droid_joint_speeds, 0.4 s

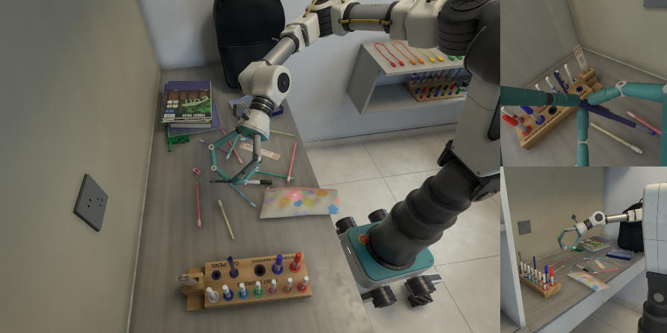R joints 61 65 -71 108 -85 23 -68, 614 -80 189, 56 69 -46, 33 -69 -64, 12, tips 0 -11 166, 12 6 167, -11 5 167. Torso joints 309. Base. Camera 622 250 697, -12 -60 -79, -97 23 -3

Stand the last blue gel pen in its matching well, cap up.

[0.16, -0.29, -0.63, -0.11, 0.43, -1.02, 0.32, 0.95, 0.000, 0.000, 0.000, 0.000, 0.000, 0.000, 0.000, 0.000, 0.000, -0.001, 0.000, 0.000, 0.000]
